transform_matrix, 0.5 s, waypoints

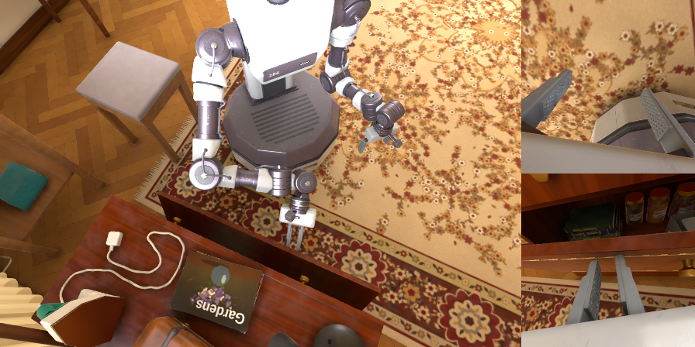R 617 -195 374, 73 -46 -50, -53 -85 0, 22. L 329 284 239, 0 0 -100, 0 -100 0, 104. Camera 761 -256 1365, -40 5 -91, 35 93 -10
right matrix: 0.418 -0.534 0.735 0.617 -0.268 -0.845 -0.463 -0.195 0.868 -0.003 -0.496 0.374; gripper: 0.022
left matrix: 1.000 0.000 -0.002 0.329 0.000 -1.000 0.000 0.284 -0.002 0.000 -1.000 0.239; gripper: 0.104

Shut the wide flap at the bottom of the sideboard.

right matrix: 0.379 -0.514 0.770 0.664 -0.225 -0.858 -0.462 -0.246 0.897 0.002 -0.441 0.387
left matrix: 1.000 0.000 -0.001 0.329 0.000 -1.000 0.001 0.285 -0.001 -0.001 -1.000 0.239
